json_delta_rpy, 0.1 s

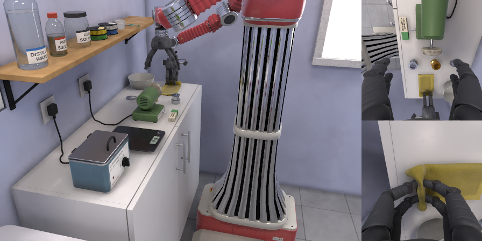R 504 -250 819, 0 9 -100, -4 99 9, 4, tips 18 -11 144, 18 9 143, -18 10 144, -18 -10 144. L 464 53 1009, 0 0 -100, 100 -2 0, 126, tips 18 74 147, 18 -74 147, -18 -74 147, -18 74 147. Camera 22 1452 1460, 22 -87 -45, -97 -24 0

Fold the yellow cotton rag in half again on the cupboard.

{"right": {"position": {"x": -0.1, "y": 2.5, "z": 10.8}, "rotation": {"roll": -1.3, "pitch": -0.2, "yaw": 0.0}, "grip": 0.00, "thumb": {"thumb_x": 0.0, "thumb_y": 1.3, "thumb_z": -0.6}}}
